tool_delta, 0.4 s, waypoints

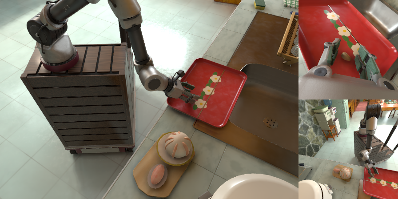R 196 775 677, 78 60 19, 24 0 -97, 54. Camera 813, 0 77 64, 100 0 0

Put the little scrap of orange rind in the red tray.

R528500443
